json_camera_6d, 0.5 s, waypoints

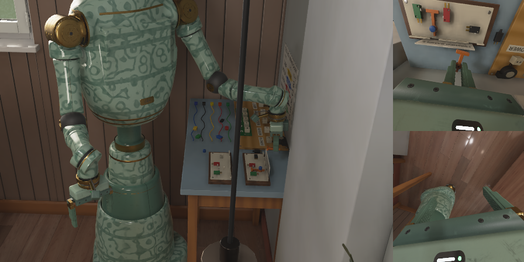R -326 264 1434, -2 88 47, -78 28 -56, 110. L 310 62 1785, 6 89 45, 16 -45 88, 14. Base. Camera 972, 2 -88 -47
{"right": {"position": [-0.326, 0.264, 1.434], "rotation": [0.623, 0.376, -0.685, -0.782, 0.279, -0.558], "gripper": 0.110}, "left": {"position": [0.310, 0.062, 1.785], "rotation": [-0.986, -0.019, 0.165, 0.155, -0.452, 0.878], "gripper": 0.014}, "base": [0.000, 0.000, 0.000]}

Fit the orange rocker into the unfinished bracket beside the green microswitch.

{"right": {"position": [-0.326, 0.264, 1.434], "rotation": [0.623, 0.376, -0.686, -0.782, 0.279, -0.558], "gripper": 0.110}, "left": {"position": [0.192, 0.077, 1.754], "rotation": [-0.995, 0.004, 0.098, 0.085, -0.461, 0.884], "gripper": 0.000}, "base": [0.000, 0.000, 0.000]}
